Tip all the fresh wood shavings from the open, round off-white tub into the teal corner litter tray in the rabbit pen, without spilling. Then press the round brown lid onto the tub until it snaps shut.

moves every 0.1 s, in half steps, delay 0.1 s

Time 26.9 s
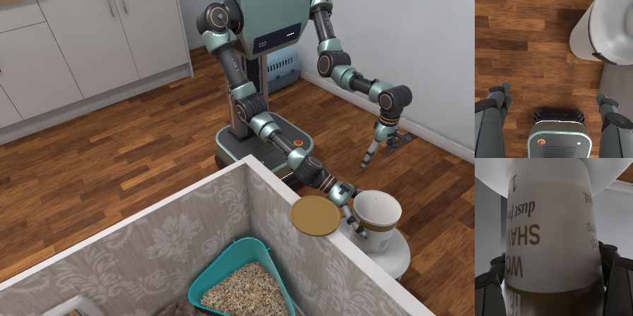C542 R582695398574533441562501578125t500427645i512568647m488571647e495653495 L605691462500600500418500443126t500575645i512426647m488426647e576636535

Rt500492498i500512497m500512495
Rt500492496m500512493
Rt500495497i500504498m500508495
Rt500499499m500500499
Rm500496502
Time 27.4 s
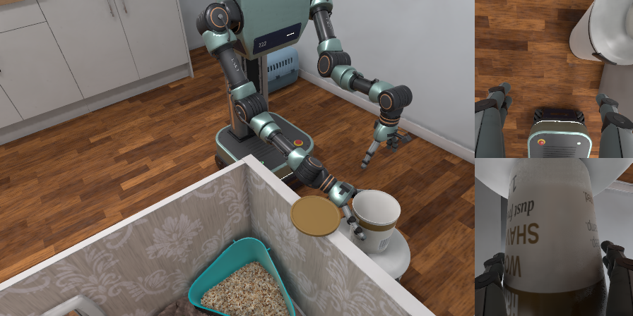C542 R582695398574533441562501578126t500418642i512579644m488583641e495653495 L605691462500600500418500443126t500575645i512426647m488426647e576636535

Rt500502501
R495492506t500494495i500507495m500505497
R489488513t500492494i500509494m500508495
R473478523
R456464534
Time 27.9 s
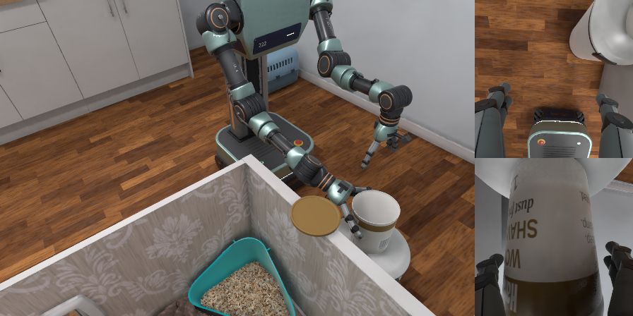C542 R580693401574533441562501578126t500413637i512586639m488586639e492656499 L605691462500600501418500443126t500575645i512426647m488426647e576636535

R460442536
R479420530500498502500
R502406518499496506500
R522402502501496512500
R518404486506496517500
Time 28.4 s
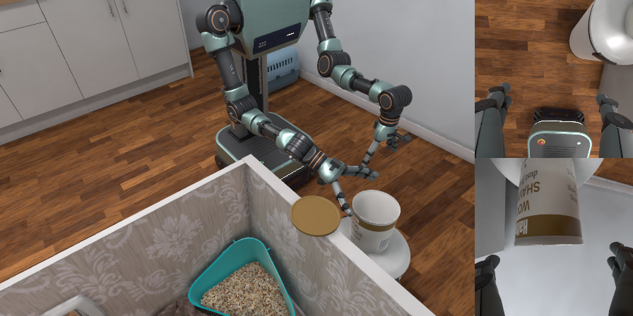C542 R576673407573537443560504580126t500411636i512588638m488588638e488659505 L605691462500600500418500443126t500575645i512426647m488426647e576636535

R487412474514498524500
R453430467519500526500
R432452463523502527500
R420474459523504527500
R412486461523504527500
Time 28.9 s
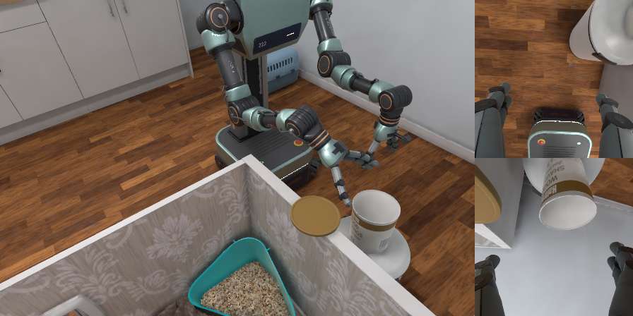C542 R563657397561562451560504580126t500411636i512588638m488588638e487651488 L605691462500600500418500443126t500575645i512426647m488426647e576636535

R409492462524504525500
R409494464524506525500
R419496469520504522500
R432498477516504518500
R448498482513504513500
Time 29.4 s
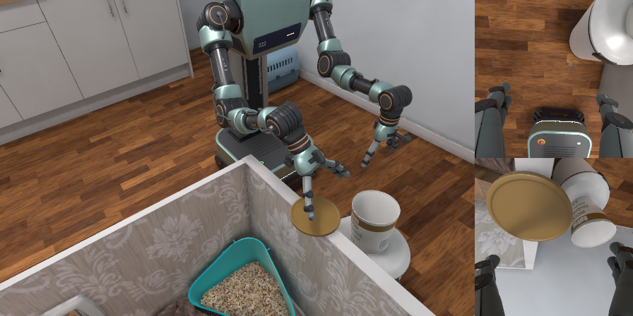C542 R540657389545581463563501578126t500411636i512588638m488588638e478642474 L605691462500600500418500443126t500575645i512426647m488426647e576636535

R463496488509502509500
R480496496
R492498501502500502500
hold
hold
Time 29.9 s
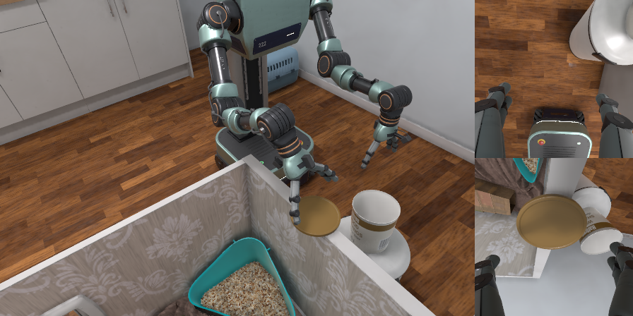C542 R535657387541585466564500577126t500411636i512588638m488588638e476639471 L605691462500600501418500443126t500575645i512426647m488426647e576636535

R502496502
hold
R502496500
R502498500
R502498502
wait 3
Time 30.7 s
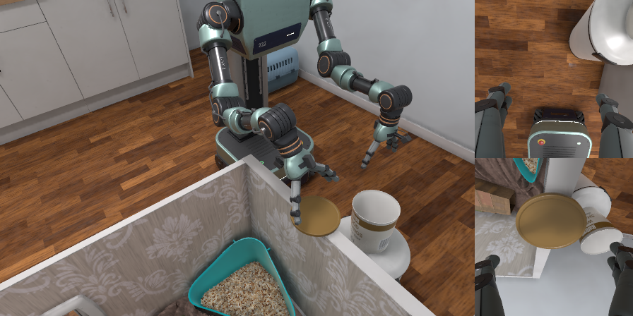C542 R535657387541585466564500577126t500411636i512588638m488588638e476639471 L605691462500600500418500443126t500575645i512426647m488426647e576636535

R500510502
R500526500
R500540500
R500546500t500502502i500496503m500496503
R500542502t500503503i500495504m500495504
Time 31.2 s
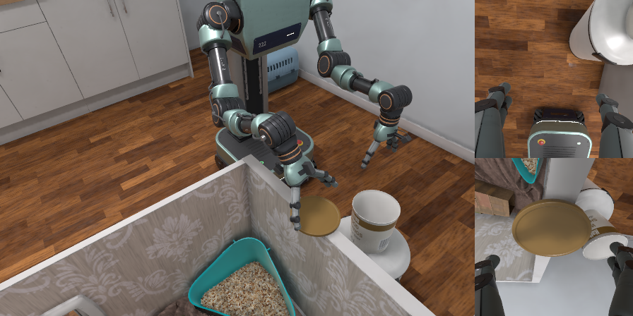C542 R535665387541585466564500577126t500411637i512587638m488587638e476641473 L605691462500600501418500443126t500575645i512426647m488426647e576636535

R500536502t500504503m500496503
R500526502m500497502
R500520502t500502501i500499500m500499500
R502510502
hold
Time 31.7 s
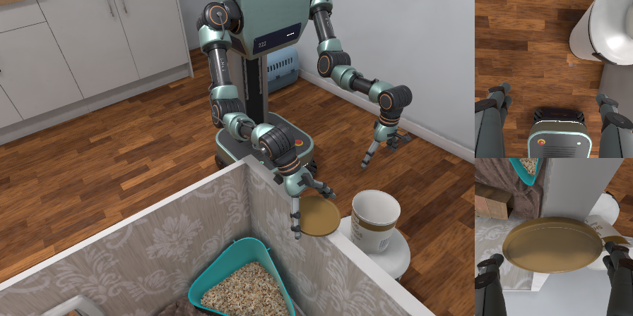C542 R535673387541585466564500577126t500415640i512583641m488583641e476643475 L605691462500600501418500443126t500575645i512426647m488426647e576636535

hold
Rt500504502i500496502m500497502
Rt500504503i500496503m500496503
Rt500504503
Rt500503502i500496502m500495503
Rt500505502i500494503m500494503
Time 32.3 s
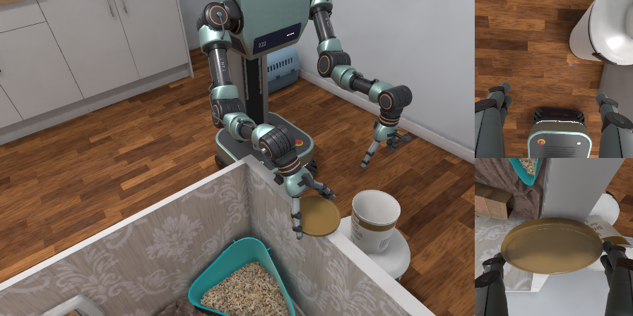C542 R535673387541585466564500577126t500420643i512579644m488579644e476643475 L605691462500600501418500443126t500575645i512426647m488426647e576636535

Rt500504502m500494503
Rt500503502i500496502m500495502
Ri500501500m500495501
Rt500499500i500501500m500499501
Rt500504501i500497501m500498501
Rt500508502i500494502m500494502
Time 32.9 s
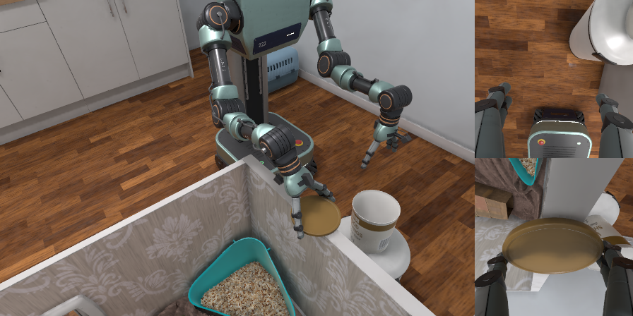C542 R535673387541585466564500577126t500422644i512577645m488574646e476643475 L605691462500600500418500443126t500575645i512426647m488426647e576636535

Rt500510503i500492502m500492502
R500496502t500508503i500494502m500492503
R500488502t500511504i500491503m500489502
R500476502i500492503
R500466502m500490502
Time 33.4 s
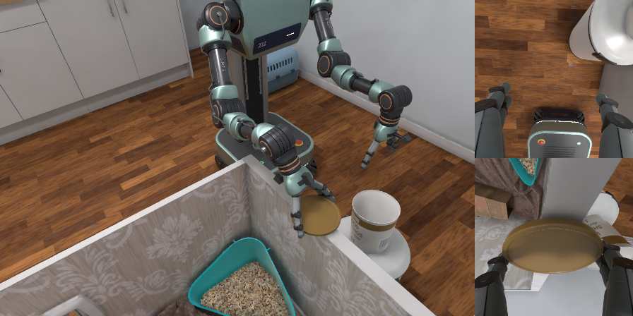C542 R535670387541585466564500577126t500424645i512573646m488572646e476643474 L605691462500600501418500443126t500575645i512426647m488426647e576636535

R500462502
R500468502
R500476500
R500486502
R500494502
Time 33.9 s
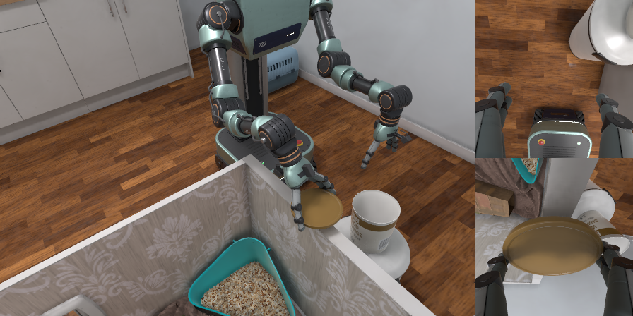C542 R535664387541585466564500577126t500424645i512573646m488572646e476641472 L605691462500600501418500443126t500575645i512426647m488426647e576636535

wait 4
R500498502
hold
hold
R514496505498500500500
R529494509
R553490516496500498500
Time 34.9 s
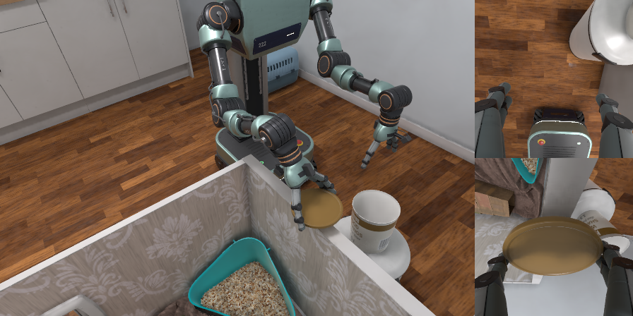C542 R537664387541585466564500577126t500424645i512573646m488572646e478641473 L605691462500600501418500443126t500575645i512426647m488426647e576636535

R568490521494500495500
R584494527495500493500
R593500530493500493500
R595506532492500495500i500494502m500490503
R593512534492498495500
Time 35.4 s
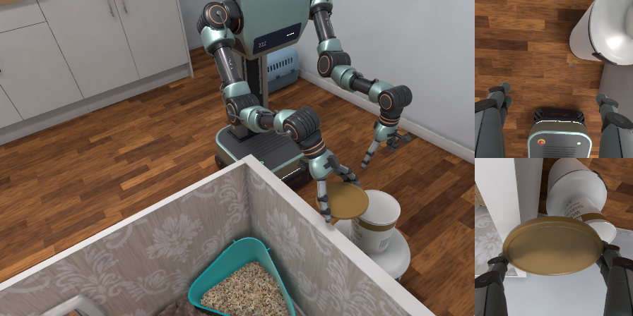C542 R558664393545581462564501577126t500424645i512573646m488572646e494643480 L605691462500600501418500443126t500575645i512426647m488426647e576636535

R589516533493498493500
R583522533495500493500
R562528527494500495500
R540534520
R515532510
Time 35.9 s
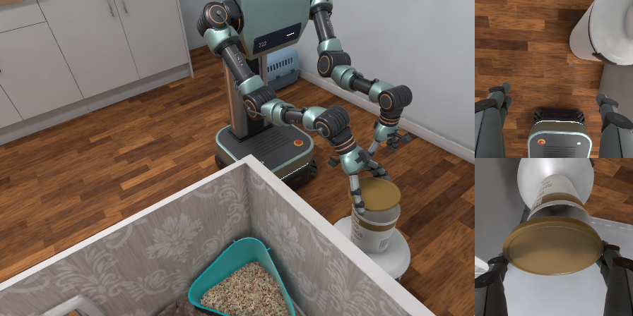C542 R578669400548577458563502578126t500424645i512573646m488572646e504643487 L606691462500600500418500443126t500575645i512426647m488426647e576636535

R502522502
R498510500
hold
hold
R500498502
R500500502
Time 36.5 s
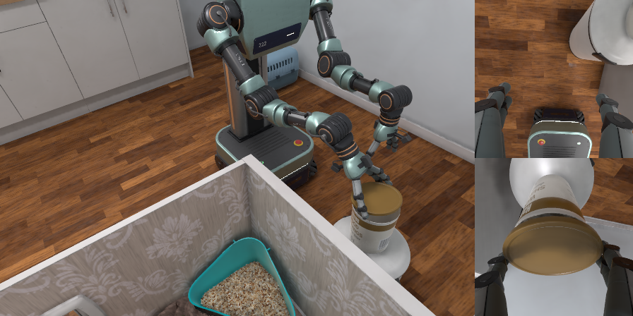C542 R580675401549576458563503578126t500424645i512573646m488572646e505643488 L605691462500600500418500443126t500575645i512426647m488426647e576636535

R500510500
R498518498m500489503
R498518498
R500512500
R502504500
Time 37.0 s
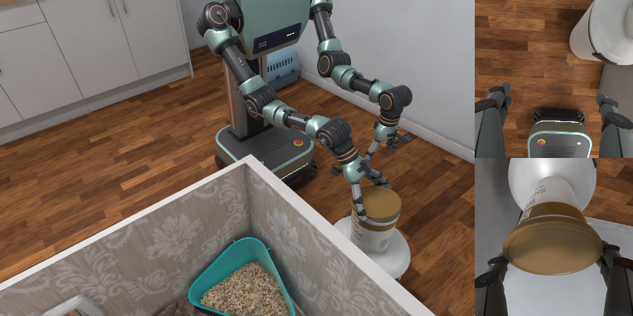C542 R580678400549576458563503578126t500424645i512573646m488572646e504644488 L605691462500600501418500443126t500575645i512426647m488426647e576636535

R502500498
R504496496
R504496496
R502498498504500504500
R502502500505500507500
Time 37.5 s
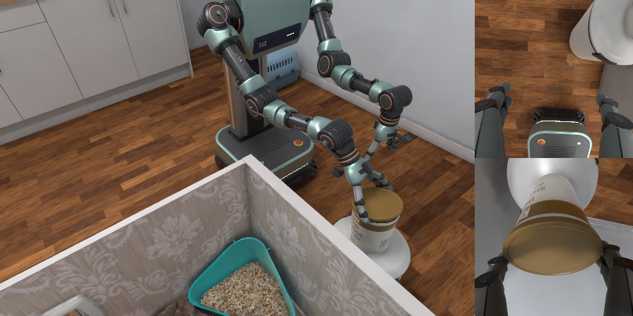C542 R581679399548577458563503578126t500424645i512573646m488572646e505642487 L605691462500600500418500443126t500575645i512426647m488426647e576636535

R502500500505500507500
R500502500505500507500
R500502500505500507500
R502500500506500505500
R502500500506500505500
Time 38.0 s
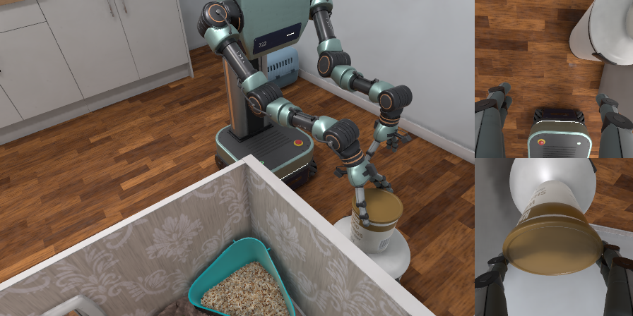C542 R582680399543582463563502578126t500424645i512573646m488572646e508637484 L605691462500600500418500443126t500575645i512426647m488426647e576636535

R500500500506500505500
R498502502t500510504i500495502m500488503
R498500504
R495502506
hold
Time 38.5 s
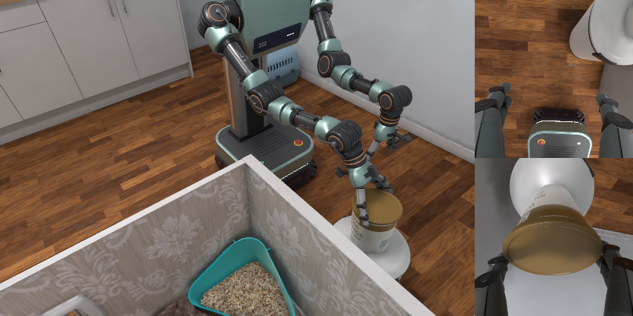C542 R581681399542584465563501578126t500424645i512573646m488571646e508636482 L605691462500600500418500443126t500575645i512426647m488426647e576636535

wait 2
Rt500505502i500498501m500494502
Rt500501500i500500501m500500501
Rt500499500i500501500m500502500
Rt500497499i500502499m500502500
Rt500496498i500503498m500503499
Rt500496498i500504498m500505498
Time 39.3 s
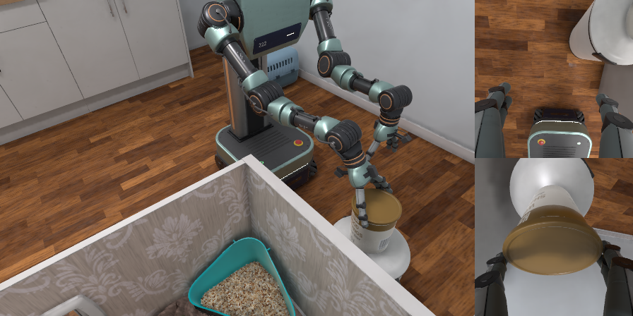C542 R581681399542584465563501578126t500421644i512576646m488574646e508636483 L605691462500600500418500443126t500575645i512426647m488426647e576636535

Rt500499499i500503499
Rt500501500i500501499
hold
hold
R498492504
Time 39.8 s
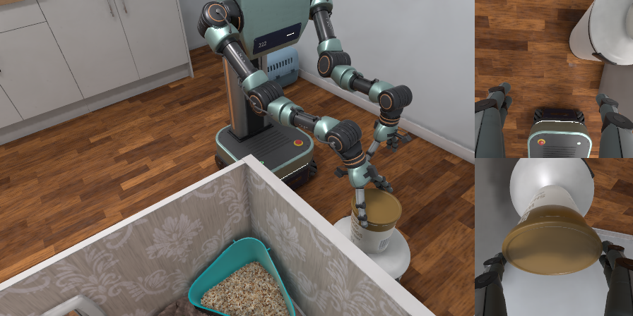C542 R581681399542584465563501578126t500420643i512578644m488578644e508636483 L605691462500600500418500443126t500575645i512426647m488426647e576636535

R498482504
R500474502502500498500
R502472502506500497500
R502474502507500495500
R502480502507500495500
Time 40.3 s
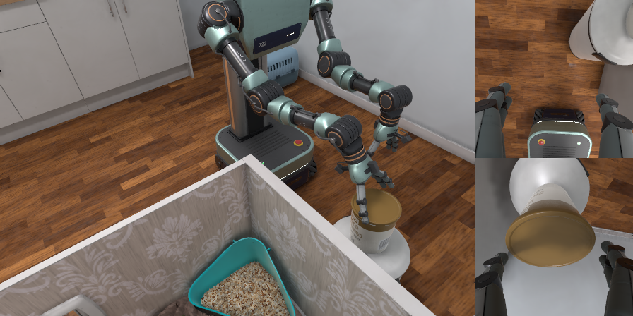C542 R582676400544584468563497578126t500420643i512578644m488579644e508635482 L605691462500600500418500443126t500575645i512426647m488426647e576636535

R502488502504500496500
hold
R500496502
Rt500506503i500498502m500496503
Rt500514503i500490503m500488503
Ri500489502m500487502
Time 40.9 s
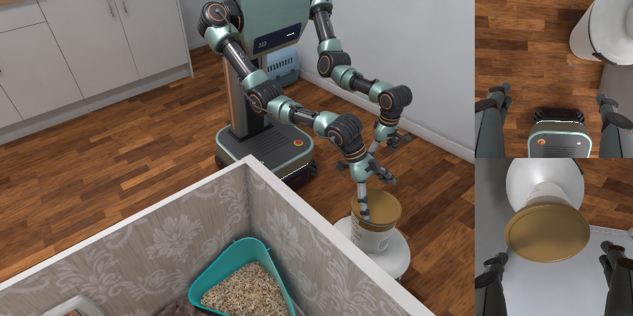C542 R582674400545584470563494578126t500421643i512578644m488578644e508634481 L605691462500600500418500443126t500575645i512426647m488426647e576636535

Ri500489501m500488500
Rt500505499i500487500m500489499
Rt500507500i500494500m500496500
Ri500495500m500495500
Rt500500501
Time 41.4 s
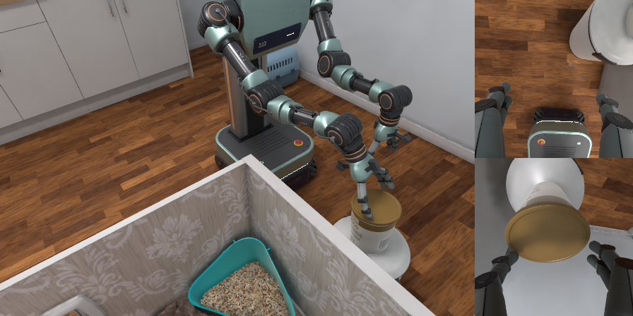C542 R582674400545584470563495578105t500438646i512561646m488560647e508634481 L605691462500600500418500443126t500575645i512426647m488426647e576636535

Rt500498501i500494501m500494501
Rt500501499i500497500m500499500
Rt500504499
Rt500502500i500499500m500499500
Rt500505501i500495501m500495501
R500504502t500501500i500501500m500501500
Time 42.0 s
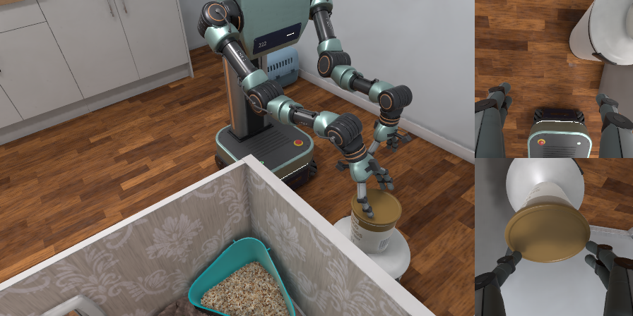C542 R582674400545584470563495578099t500441646i512557647m488557647e508634481 L605691462500600500418500443126t500575645i512426647m488426647e576636535

R498510502i500501500m500501500
R498520502
R496530504
R495542506i500501500
R493556505t500498500i500501500
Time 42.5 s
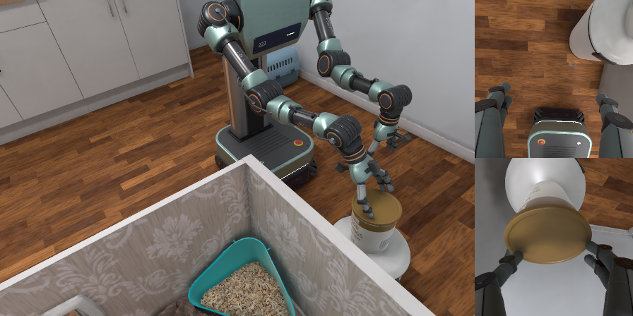C542 R582676399546583468563495578096t500443646i512557646m488556647e508635481 L605690462500600500417500443126t500575645i512426647m488426647e576636535

R493566507
R491572509t500497500
R491572509t500496500
Ri500500502
Rt500495500
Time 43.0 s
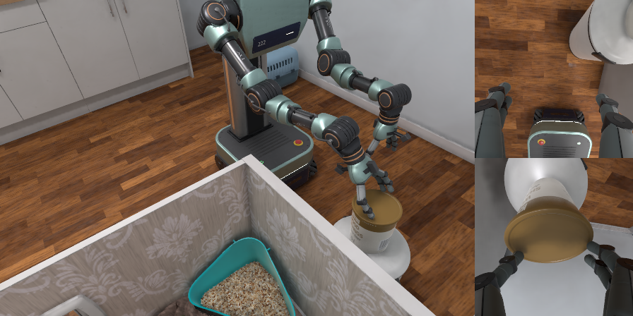C542 R582676399547581466563496578096t500444645i512558645m488556647e507635481 L605690462500600500418500443126t500575645i512426647m488426647e576636535

hold
R491570509t500494500
R491558509i500499502
R493542509t500493501i500499503
R495520506
R497500506t500489499i500504502m500504499
R498478504t500480497i500515500m500513499
